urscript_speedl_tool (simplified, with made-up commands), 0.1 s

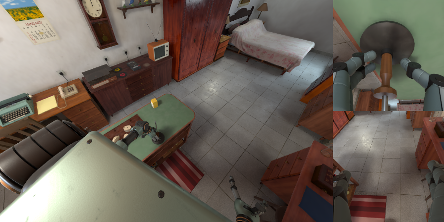R 376 663 29, 58 50 64, 73 3 -68, 126, tips 0 -75 146, 12 74 147, -12 74 147. L -91 853 415, 34 93 16, -41 -1 91, 41, tips 0 29 145, 12 -29 146, -12 -30 147. Base. Head 30 52. Camera 907, -1 78 62, 100 1 0

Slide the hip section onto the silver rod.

right: speedl(in_tool([0.000, 0.000, 0.000, 0.00, 0.00, 0.00]), a=5)
right: rq_move(0)
right: set_thumb([0.000, 0.000, 0.000])
right: set_index([0.000, 0.000, 0.000])
right: set_middle([0.000, 0.000, 0.000])
left: speedl(in_tool([0.045, 0.001, -0.029, 0.00, 0.00, 0.00]), a=5)
left: rq_move(135)
left: set_thumb([0.000, 0.082, 0.001])
left: set_index([0.000, -0.080, 0.000])
left: set_middle([0.000, -0.085, 0.000])
set_base([0.000, 0.000, 0.00])
set_head([0.00, 0.00])
